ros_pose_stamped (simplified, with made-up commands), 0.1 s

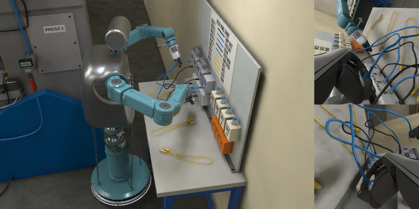R 507 -110 125, 56 2 -83, -4 100 0, 2, tips 19 34 106, 19 57 108, 7 45 63. L 476 125 246, 41 0 -91, 0 100 0, 2, tips 18 -34 106, 19 -57 108, 7 -46 63. Base. Camera 109 -1550 1245, 10 79 -61, 99 -14 -2
right_pose: {position: {x: 0.5068, y: -0.1105, z: 0.1246}, orientation: {x: -0.021, y: 0.957, z: 0.005, w: 0.290}}
right_gripper: {position: 0.0021}
right_thumb: {thumb_x: 0.0187, thumb_y: 0.0343, thumb_z: 0.1063}
right_index: {index_x: 0.0189, index_y: 0.0573, index_z: 0.1076}
right_middle: {middle_x: 0.0066, middle_y: 0.0455, middle_z: 0.0628}
left_pose: {position: {x: 0.4757, y: 0.1247, z: 0.2456}, orientation: {x: -0.002, y: 0.978, z: 0.000, w: 0.208}}
left_gripper: {position: 0.0023}
left_thumb: {thumb_x: 0.0180, thumb_y: -0.0342, thumb_z: 0.1059}
left_index: {index_x: 0.0191, index_y: -0.0575, index_z: 0.1079}
left_middle: {middle_x: 0.0066, middle_y: -0.0457, middle_z: 0.0625}
base: {forward: 0.0000, left: 0.0000, turn_left: 0.000}

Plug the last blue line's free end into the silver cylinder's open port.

right_pose: {position: {x: 0.5122, y: -0.0694, z: 0.0946}, orientation: {x: -0.021, y: 0.956, z: 0.006, w: 0.291}}
right_gripper: {position: 0.0000}
right_thumb: {thumb_x: 0.0197, thumb_y: 0.0502, thumb_z: 0.0978}
right_index: {index_x: 0.0215, index_y: 0.0422, index_z: 0.0990}
right_middle: {middle_x: 0.0066, middle_y: 0.0455, middle_z: 0.0623}
left_pose: {position: {x: 0.4755, y: 0.1247, z: 0.2459}, orientation: {x: -0.002, y: 0.978, z: 0.000, w: 0.208}}
left_gripper: {position: 0.0000}
left_thumb: {thumb_x: 0.0183, thumb_y: -0.0416, thumb_z: 0.1026}
left_index: {index_x: 0.0204, index_y: -0.0488, index_z: 0.1028}
left_middle: {middle_x: 0.0067, middle_y: -0.0453, middle_z: 0.0619}
base: {forward: 0.0000, left: -0.0002, turn_left: 0.000}
